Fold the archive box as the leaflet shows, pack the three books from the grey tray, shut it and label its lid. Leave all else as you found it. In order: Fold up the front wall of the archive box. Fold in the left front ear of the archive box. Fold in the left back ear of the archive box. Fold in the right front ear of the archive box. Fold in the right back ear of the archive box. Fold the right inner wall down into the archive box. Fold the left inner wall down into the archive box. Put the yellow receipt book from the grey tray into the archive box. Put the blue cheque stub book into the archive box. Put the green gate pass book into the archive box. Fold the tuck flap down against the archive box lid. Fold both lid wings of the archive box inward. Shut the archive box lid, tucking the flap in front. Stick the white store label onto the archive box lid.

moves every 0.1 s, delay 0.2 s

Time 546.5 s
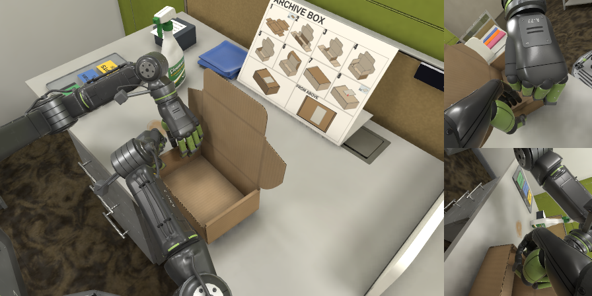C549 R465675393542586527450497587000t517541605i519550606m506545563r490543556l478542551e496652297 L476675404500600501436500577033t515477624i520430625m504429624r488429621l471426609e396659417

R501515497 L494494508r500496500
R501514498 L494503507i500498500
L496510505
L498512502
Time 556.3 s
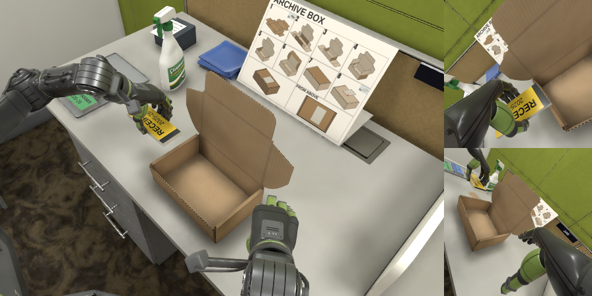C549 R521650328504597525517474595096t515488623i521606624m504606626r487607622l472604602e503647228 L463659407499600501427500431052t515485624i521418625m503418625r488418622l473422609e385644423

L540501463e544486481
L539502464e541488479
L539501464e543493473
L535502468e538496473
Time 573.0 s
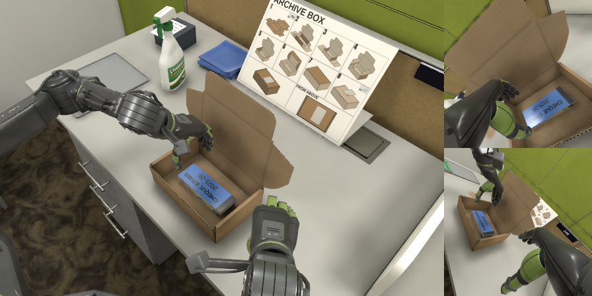C549 R522650328504597525517474595096t515488623i521606624m504606626r487607622l472604602e503647228 L485661387501600500427501432075t515498624i521409626m504408626r487408622l473407607e410638414

L459496535
L459496536
L458497535
L458499534
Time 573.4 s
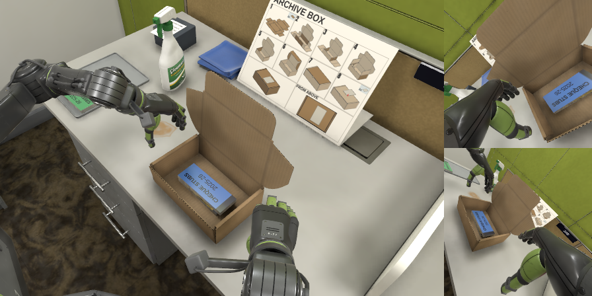C549 R522650328504597525517474595096t515488623i521606624m504606626r487607622l472604602e503647228 L467660403501600500427501432075t515498624i521409626m504408626r487408622l473407607e390637423

L458500534t500501500
L458502533500499501500
L459504532i500499500r500499500l500499500
L459505532500499500500
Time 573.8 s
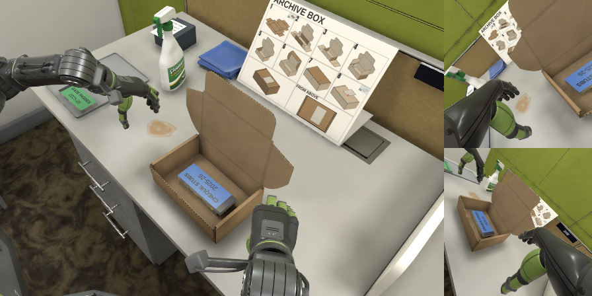C549 R521650328504597525517474595096t515488623i521606624m504606626r487607622l472604602e503647228 L449660418501600500427501432075t515498624i521409626m504408626r487408622l473407607e366638426

L458505532m500499500
L457505532500499500500
L458505532t500501500i500499500r500499500
L458505532l500499500
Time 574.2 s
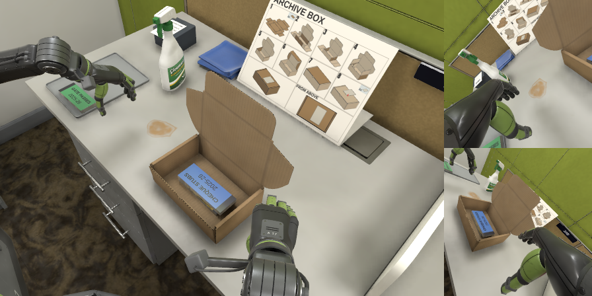C549 R521650328504597525517474595096t515488623i521606624m504606626r487607622l472604602e503647228 L431662432501600500428500431076t515499624i521408626m504408626r487407622l473406607e342637421

L458505532500499501500t500501500m500499500
L458505531
L459506531500499500500t500501500i500499500r500499500e475492481
L459506532e478496482
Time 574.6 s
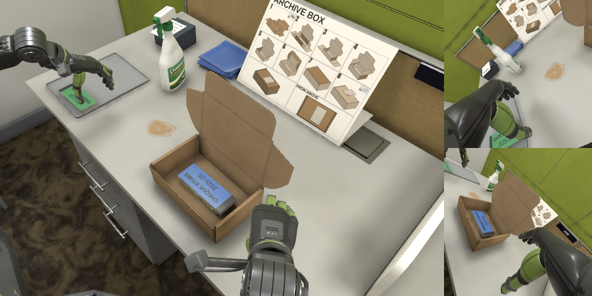C549 R521650328504597525517474595096t515488623i521606624m504606626r487607622l472604602e503647228 L412665447500600500429500430078t515499624i521407626m504407626r487406622l473406607e323632412

L459505532t500501500m500499500l500498499
L458505532500499500500
L461505529
L477503517l499498499
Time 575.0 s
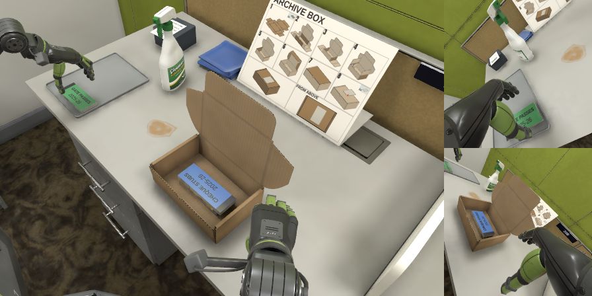C549 R521650328504597525517474595096t515488623i521606624m504606626r487607622l472604602e503647228 L393668461501600500429500429079t515501624i521406626m504406626r487405622l473406607e314629404

L493500505
hold
hold
hold
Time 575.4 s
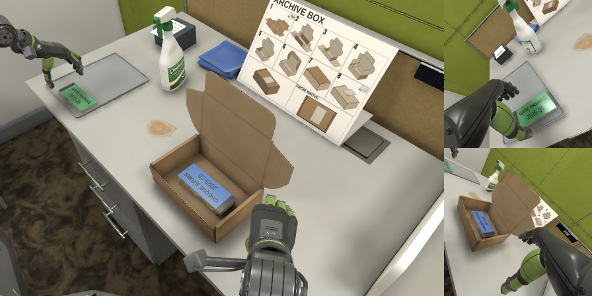C549 R521650328504597525517474595096t515488623i521606624m504606626r487607622l472604602e503647228 L385669468501600500430501429080t515501624i521406626m504406625r487405622l473408608e311628401

hold
L502498498
L503498498
L502499499
hold
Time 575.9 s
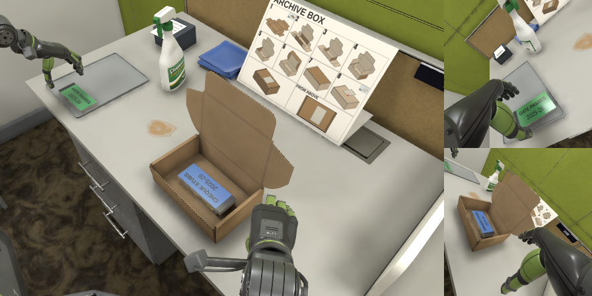C549 R521650328504597525517474595096t515488623i521606624m504606626r487607622l472604602e503647228 L385669468501600500430500429080t515501624i521406626m504406625r487405622l473408608e311628401

hold
L503513501501499500500t500496500i500502500m500503500r500503500l499500500
L506526503t500495501i500501500m500501500r500505500l499501500
L506528503t501485501i500507501m500504500r500505500
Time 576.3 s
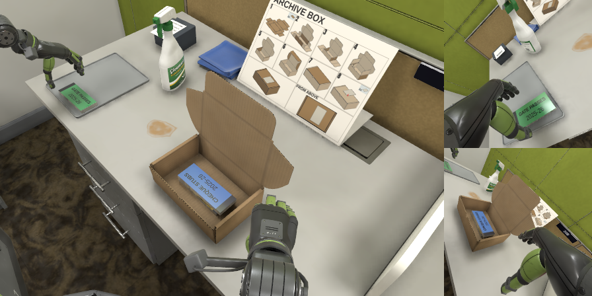C549 R521650328504597525517474595096t515488623i521606624m504606626r487607622l472604602e503647228 L386670468501600500430501428080t515501624i521406626m504406625r487406622l473408608e311628401

L503525503t500497500i500504500m500504500
L502521502
L502518500t500501499i500498499
L501516499t500488499i500504500m500504499
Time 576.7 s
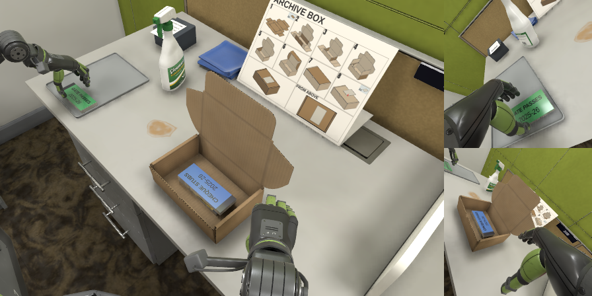C549 R521650328504597525517474595096t515488623i521606624m504606626r487607622l472604602e503647228 L387682469500600501431501428066t515492625i521412626m504410626r487411622l473412610e313628403

L500515499t500502500i500501500m500501500
L500508499t500505500m500499500
Li500498500
Lt500504500
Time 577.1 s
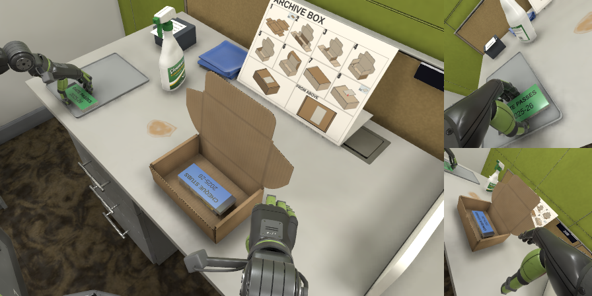C549 R521650328504597525517474595096t515488623i521606624m504606626r487607622l472604602e503647228 L388689469501600501431501428062t515490625i521413626m504413625r487411622l473412610e313629404

Lt500503500
Lt500501500i500499500r500502500l500499500
Lt500496500i500501500m500501500
L500498500t500489500i500505500m500503500r500505500l500502500
Lt501478498i500511500m500506500
Lt502469494i500517499m500510499r500505500l499504499
L501499499t502473493i500517498m500510498r500505500l499503499
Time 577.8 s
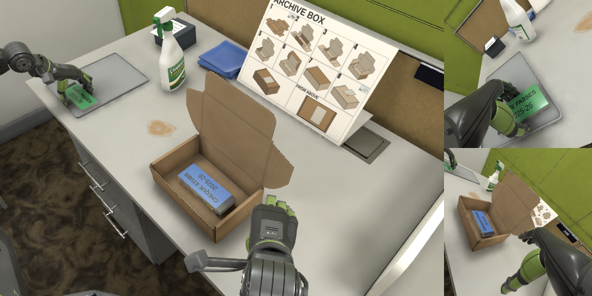C549 R521650328504597525517474595096t515488623i521606624m504606626r487607622l472604602e503647228 L388689469500600501431501428061t515489625i521413626m504413625r487414622l473413610e313629404

L501496499t502472492i500520497m500512498l500505500
L500485498l500504500
L499471498t501471493r500505499
L500463497i499518498
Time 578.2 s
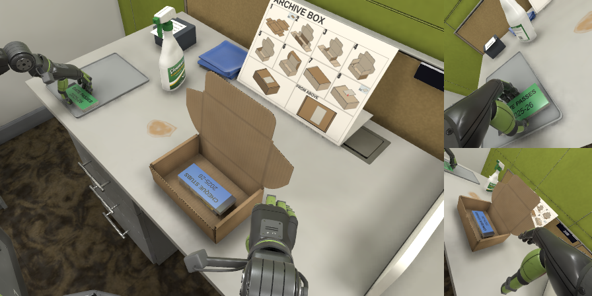C549 R521650328504597525517474595096t515488623i521606624m504606626r487607622l472604602e503647228 L388689469500600501431501428052t516483624i521416626m504416625r487416622l472418609e313629404

L502461496
L508463492
L515469486e505504505
L525477480e507508508
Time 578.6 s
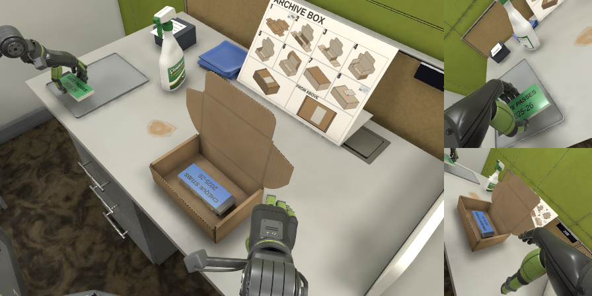C549 R521650328504597525517474595096t515488623i521606624m504606626r487607622l472604602e503647228 L388675468501600501431501428052t516484624i520417625m503417625r487417621l473421609e312628402

L532484475e512505511
L536490470500501500500e515504513
L539494467e518506515
L540494467500501500500
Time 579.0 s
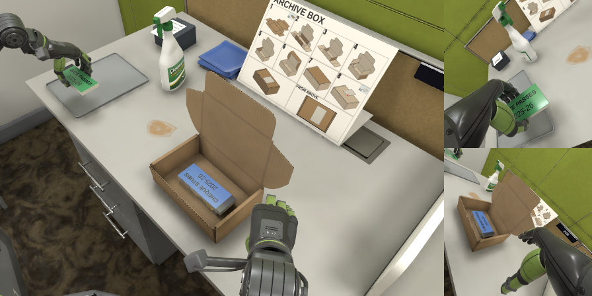C549 R521650328504597525517474595096t515488623i521606624m504606626r487607622l472604602e503647228 L398664460501600501431501428052t516484624i520417625m503417625r487417621l473421609e315630406

L540495467t500469492i500517498r501504500
L540495467500501500500
L540495467
L540495467500501500500
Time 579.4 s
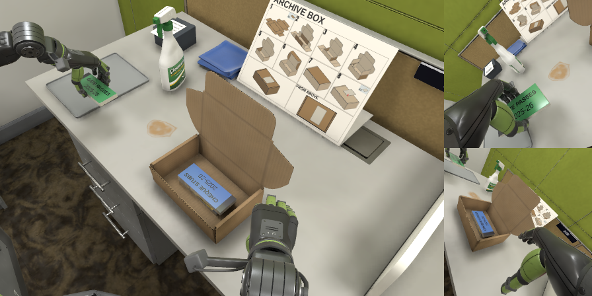C549 R521650328504597525517474595096t515488623i521606624m504606626r487607622l472604602e503647228 L415663446500600501430501429052t516484624i520417625m503417625r487417621l473421609e325633413

L540494467
L539495466500502500500e546505515
L539495466
L540495467500501499500
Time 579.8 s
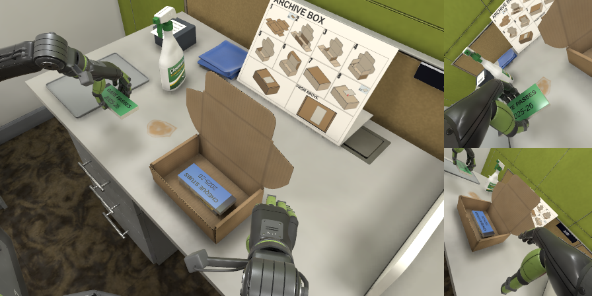C549 R521650328504597525517474595096t515488623i521606624m504606626r487607622l472604602e503647228 L433661432500600501429501430052t515484624i521417625m503417625r488417622l473421609e343637422

L539496467
L538497466
L538498466500501500500
L538500466e552497493
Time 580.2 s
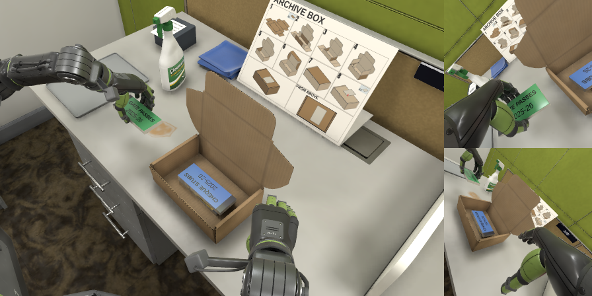C549 R521650328504597525517474595096t515488623i521606624m504606626r487607622l472604602e503647228 L451659417500600501427501431052t515484624i521417625m503417625r488417622l473421609e365639426

L538501466e550497490
L538502466e548498487
L538502466
L537501466
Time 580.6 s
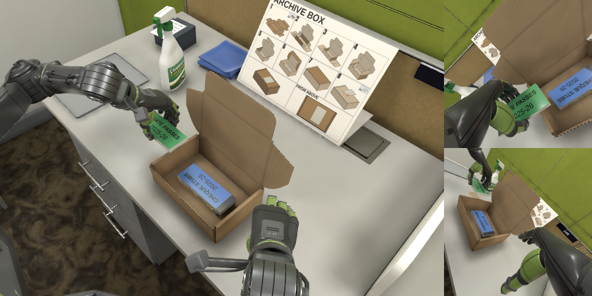C549 R522650328504597525517474595096t515488623i521606624m504606626r487607622l472604602e503648228 L468660402500600501427500432052t515484624i521417625m503417625r488417622l473421609e388638423

L537502465
L537502465
L534502468
L520500481
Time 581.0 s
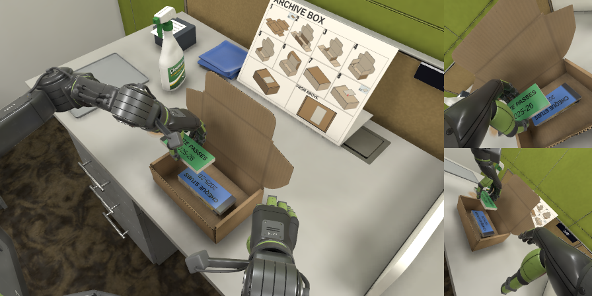C549 R522650328504597525517474595096t515488623i521606624m504606626r487607622l472604602e503647228 L485661387500600501427500432052t515484624i521417625m503417625r488417622l473421609e409638414

L506499494
hold
hold
hold
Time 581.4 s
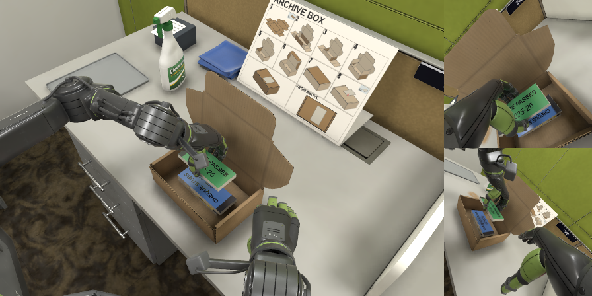C549 R522650327504597525517474595096t515488623i521606624m504606626r487607622l472604602e503647228 L496662378500600501427500432052t515484624i521417625m503417625r488417622l473421609e420637407

hold
L497499501t500470493m501510499
hold
hold
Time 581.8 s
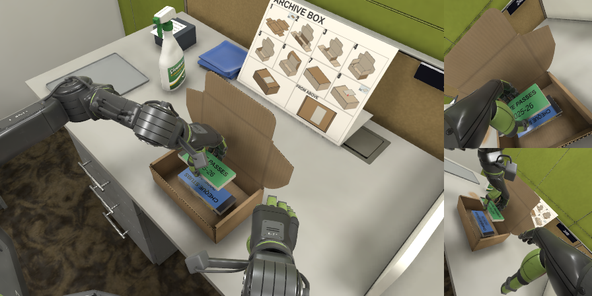C549 R522650328504597525517474595096t515488623i521606624m504606626r487607622l472604602e503647228 L495662378500600501427501432052t515484624i521417625m503417625r488417622l473421609e419637407

hold
L498516500e497507502
L498532500e495515503
L499536500e495519502
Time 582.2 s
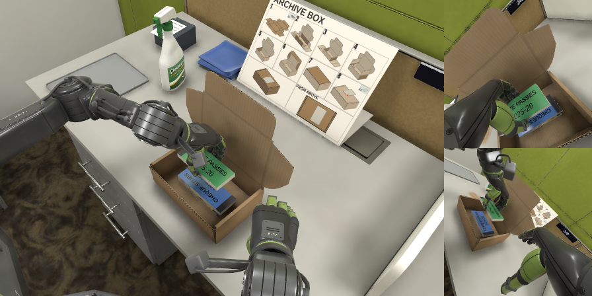C549 R522650328504597525517474595096t515488623i521606624m504606626r487607622l472604602e503647228 L495662379500600501427501432052t515484624i521417625m504417625r488417622l473421609e419637407

L499531500e496517501
L499526500
L499522500t500477496i500513499m501507499r500503500
L499512501t500492499i500504500m500503500r500501500
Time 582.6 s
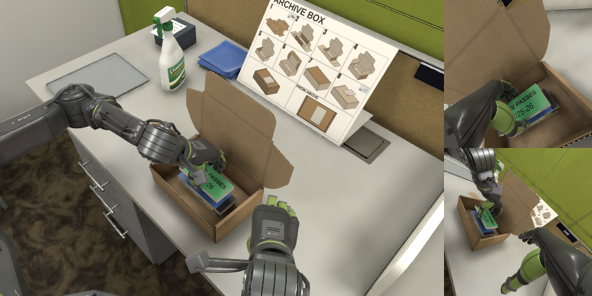C549 R522650328504597525517474595096t515488623i521606624m504606626r487607622l472604602e503647228 L495676379500600501427500432052t515484624i521417625m504417625r488417622l473421609e417644408

Lt500501500i500499500m500499500r500499500l500499500
Lt500503500i500497500m500497500r500497500l500496500
L498498500t500504500i500495500m500495500r500495500l500495500
Lt500514500i500488500m500488500r500489500l500487499
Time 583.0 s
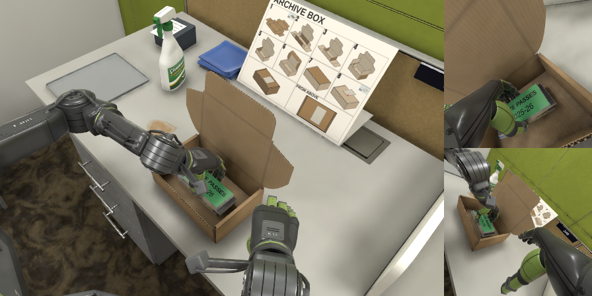C549 R522650328504597525517474595096t515488623i521606624m504606626r487607622l472604602e503647228 L495683379500600501427500432055t515486624i521417626m504417626r488416622l473421609e416648408

Lt500511500i500492500m500493500r500494500
L499499500t500506500i500498500m500498500
Li500503500
Lr500501500
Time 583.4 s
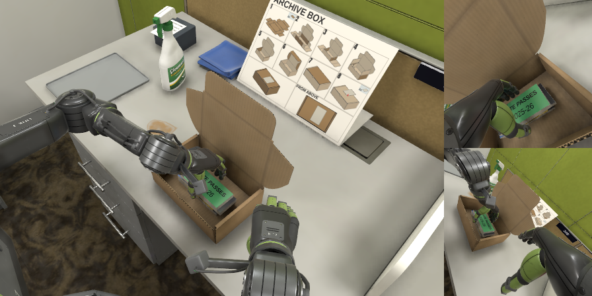C549 R522650328504597525517474595096t515488623i521606624m504606626r487607622l472604602e503647228 L495683379500600501427501432077t515498625i521406626m504406626r488407622l472407608e416648408

hold
hold
R497490511501504503500t500506502i500499501m500499500r500495500l500497502 L499477501
R496481522502507507500t500513503i500496501m500497500r500494500l500496502 L498457502
R495478526502507508500t500508501i500493501m500495500r500496500 L493454506
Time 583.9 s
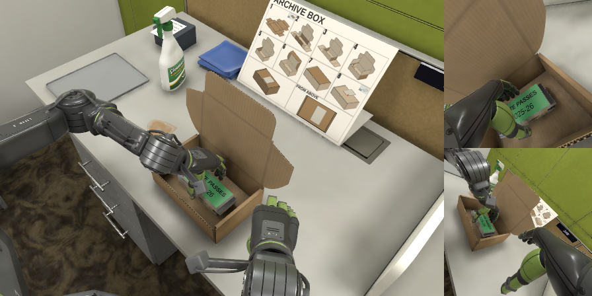C549 R522650328504597526518474595096t515488623i521605624m504606626r487607622l472604602e503647228 L495682379500600501427500432075t514498625i521409626m504408626r488408622l473408608e416648408

R495479526502507508500t499509500i500488501m500490500r500492500l500493503 L486461512e491478509
R494479526502507508500t499501499i500495500m500489500r500491500l500495502 L479469519
R495478525503507508500t500506500i500492500m500489500r500489500l500495503 L474475525
R495479525503507508500t500503500i500497500m500490500r500496500l500493503 L468482530
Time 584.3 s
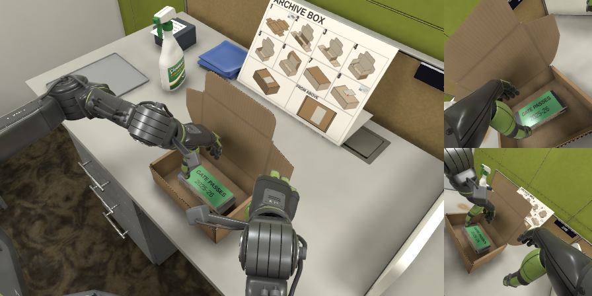C549 R520641340494596529532475591081t515500625i521594626m504598626r488597622l472597606e507644240 L491663382500600501427501432075t515498625i521409626m504408626r488408622l473408608e415639410

R495479525502508508500t500509500i500491500m500491500r500492500l501489502 L465485534
R495479525502508508500t500502500i500499500m500500499r500495500l501495501 L463487535
R495479525503507508500t501512500i500494500m500498500r500495500l500497500 L463488534
R495479525503507508500t500507500i500492500m500495500r500495500l500495500 L464488534e457496514
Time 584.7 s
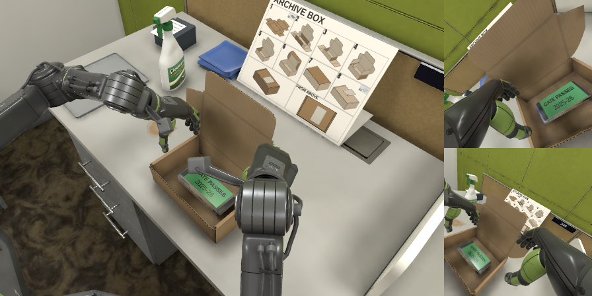C549 R517632351485593533545477586065t515507625i521587626m504586626r488587622l473586609e509639251 L477656396501600501427501432075t515498625i521409626m504408626r488408622l473408608e402636418

R495479524502507508500t500509499i500490499m500488500r500490500l500488500 L465487534
R495479524502507508500t500509500i500489500m500488500r500488500l500490500 L468487532
R496480524503507508500t500504500i500497500m500499500r500494500l500497500 L473489530499500500500i500499500r500502500l499500500
R496481524503508508500t501515497i500492499m500498499r500496500l500498500 L482490525496499497500t501494500i500502500m500501499
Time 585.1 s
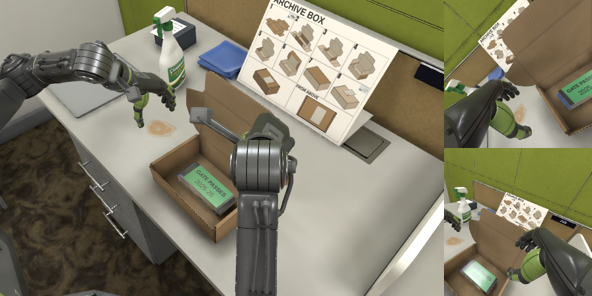C549 R515623362477590538556481580047t515516624i521578625m504578625r488578622l473577609e509634263 L461651411501600501427501432075t515498625i521409626m504408626r488408622l473408608e382635424

R497482524502508508500t500507500i500491500m500489500r500490500l500489500 L491492521492499494500t500497500i500503500m500504500r500504500l500502501
R498484524502507508500t499509500i500488500m500488500r500489500 L501494516488499492500t500496500i500504500m500505500
R499487525503506507500t499506501i500491500m500489500r500494499l500495500 L509496512487499490500t500496500i500504500m500505500r500505500l500504500
R501490526502505505500t500507498i500496499m500499499r500496499l500497500 L514497509486499490500i500504500m500505500r500504500
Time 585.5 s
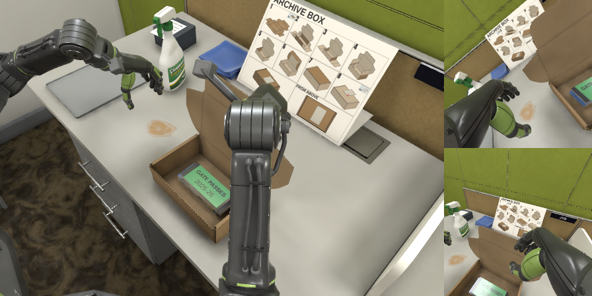C549 R513615374470585543567487573026t516528624i521568625m504569625r488568622l472569609e507628274 L455647422507599492427499431069t515495625i521411626m504411625r488411622l473411609e369636426

R502492527501503503500t502517494i500492497m500496498r500497500l500497500 L515496508486499490500t500497500i500504500m500505500r500505500l500504500
R503494528501502501500t500502500i500499500m500499500 L515496508486499489500t500497500i500504500m500505500r500504500l500503500
R504497528501501500500t501508498i500495499m500496500 L515497508486499489500t500496500i500504500m500505500r500505500l500505500
R505502528t502515494i500491497m500494499 L515498508486498489500i500505500m500504500r500504500
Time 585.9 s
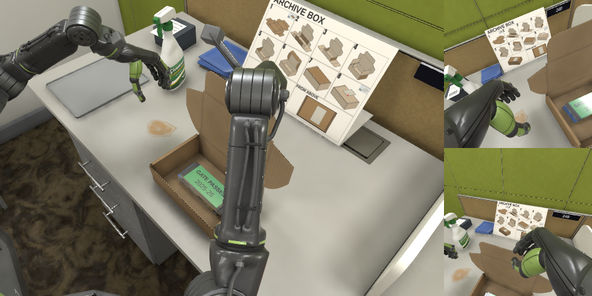C549 R514611386466582547572491569005t516541621i521558623m504563624r488562622l472563609e502623286 L462646426522593471428495431059t515491625i521416626m504417625r488417622l473415609e367639426

R507506528t500496501i500502500m500501500 L515498508486498489500t500496500i500505500m500505500r500505500l500504500e501506500
R509509527t500501500i500499500m500499500e482492524 L515498508487499489500t500496500i500505500m500504500r500504500l500503500
R509511526t499488504i500504502m500502501e480491524 L515497508487499489500t500496500i500506500m500505500r500505500l500504500
R508511523m500500501e479489524 L515497506487499490500t500496500i500505500m500504500r500504500l500504500
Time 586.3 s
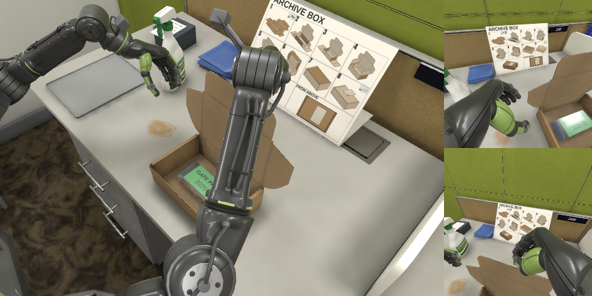C549 R516613400466582547572491568001t516543621i521557623m504560624r488561622l472563609e495619297 L469645429537580452428492431049t515486625i521422626m504423625r488423622l473421609e367642425

R508514521e473487526 L513499506488499491500t500495500i500504500m500503500
R506508513 L509498504492499493500t500495500
R502502504 L503498501496499497500t500495499i500503499m500502499
Lt500498500i500500499m500501500
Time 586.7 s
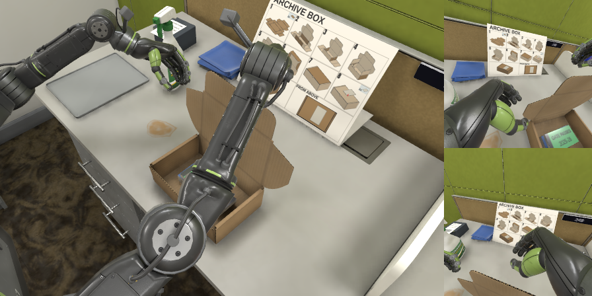C549 R520619411466582547572491569012t515534624i521560625m504561625r488561622l472563609e485613308 L476643433548563439428490432038t515481625i521428626m504428625r488427622l473425609e369646425

Li500499500
L500499498m500499500
hold
hold
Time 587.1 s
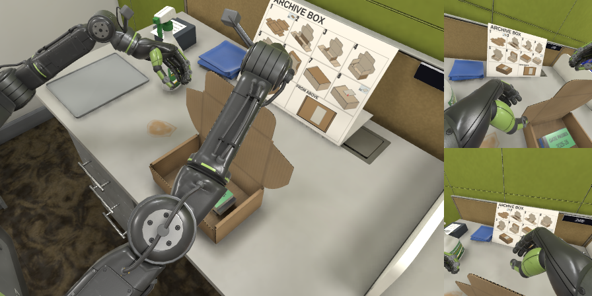C549 R520620411467582547572490568012t515533624i521560625m504561625r488561622l472563609e482612311 L476643433549561438428489432035t515478625i521428625m504429625r488427622l473425609e369646425

R498499497 L500499498
hold
hold
L500499498
hold
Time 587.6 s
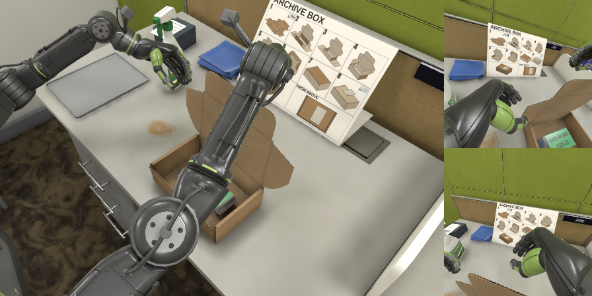C549 R520620411467582547573490568012t515533624i521560625m504561625r488561622l472563609e483612310 L476643432549561438428489432035t515478625i521428625m504428625r488427622l473425609e369647425

R499499497
R501499495500501500500 L502498497501501500500 B500500502
R504499492 L505498495 B501499506
R505499489501502500500 L508499493500502500500 B501498511
R508499486501503500500 L511499491500503500500 B502497514
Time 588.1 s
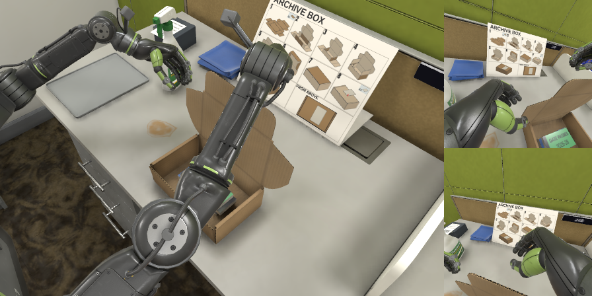C549 R520620411467582547573490568012t515533624i521560625m504561625r488561622l472563609e484613309 L477643432549561438428489432035t515478625i521428625m504428625r488427622l473425609e369647425

R509500483500503500500 L513498489500504500500 B502497516
R510499482500504500500 L514498489500504500500 B502497519
R511499481500504500500 L515499488500504500500 B503497520
R510499481500504500500 L515499488500504500500 B503497521
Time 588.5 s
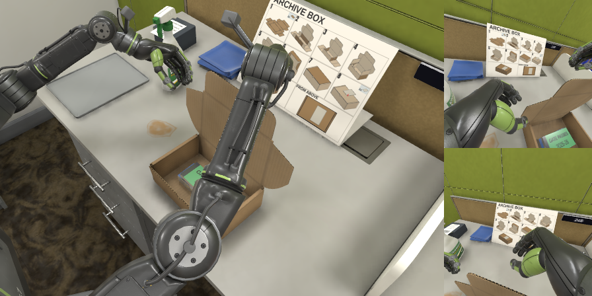C549 R520620411467581548573490568012t515533624i521560625m504561625r488561622l472563609e492616307 L477643432549561438427489432035t515478625i521428625m504428625r488427622l473425609e370647423

R511500481500504500500 L515499488500504500500 B502497520
R510499482500503500500e511502485 L514498489500503500500 B502497519
R509498484500503500500e509499487 L512498489500503500500 B502497517
R508498487500503500500 L510499491500503500500 B502497514
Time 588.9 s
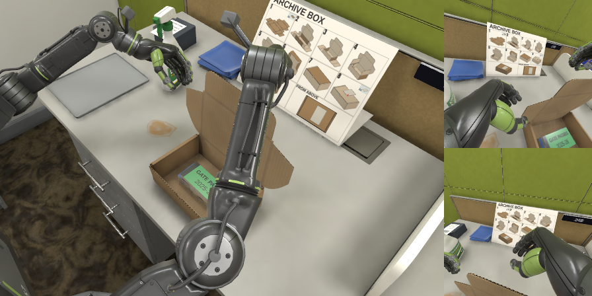C549 R520620411467581548573490568012t515533624i521560625m504561625r488561622l472563609e500619305 L477644432549561438427489432035t515478625i521428625m504428625r488427622l473425609e371647421

R506499490 L508499494 B502498511
R503500493500501500500 L505499495 B501499507
R501499496
L500498498
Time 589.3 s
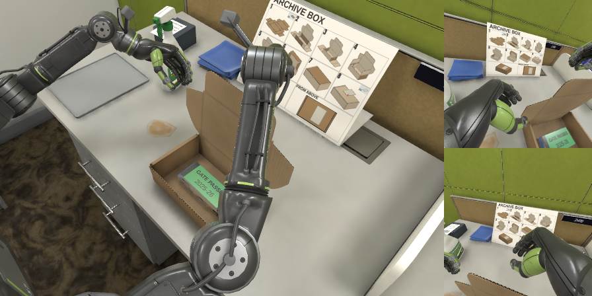C549 R520619411467582548573490568012t515533624i521560625m504561625r488561622l472563609e504620304 L477643432549561438428489432035t515478625i521428625m504428625r488427622l473425609e372647419

hold
hold
L500499499500501500500
hold
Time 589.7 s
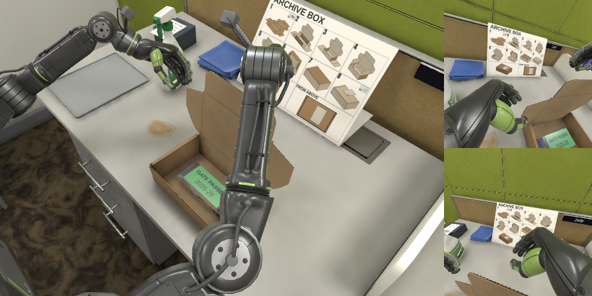C549 R520619411467582548573490568012t515533624i521560625m504561625r488561622l472563609e505620304 L477643432549561438428489431035t515478625i521428625m504428625r488427622l473425609e372647419

hold
R498498499
R497497500
hold
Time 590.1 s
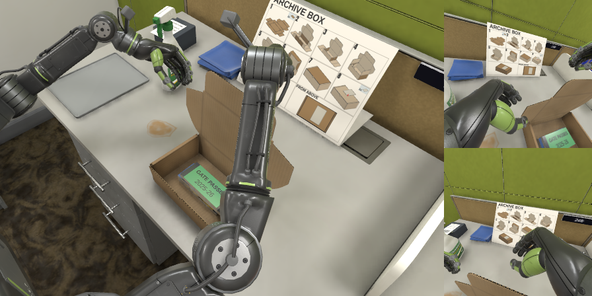C549 R520620411467582548573490568012t515533624i521560625m504561625r488561622l472563609e505620304 L477643432549561438428489432035t515478625i521428625m504428625r488427622l473425609e372647419

hold
R500499498
hold
L502499496t500501500l500499500
R499501497 L514498484
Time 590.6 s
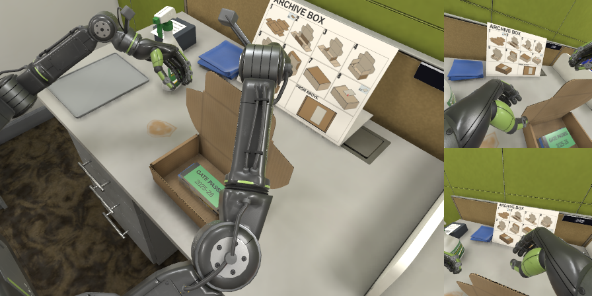C549 R519619411467582548573490568012t515533624i521560625m504561625r488561622l472563609e504619305 L477643432549561438428489432035t515478625i521428625m504428625r488427622l473425609e372647419

R498503496 L527498471i500499500m500499500r500499500
R498504496500500501500 L533497465
R498504496 L531497467t500495500i500505500m500504500r500505500l500504500
R497504497 L527498470i500505500
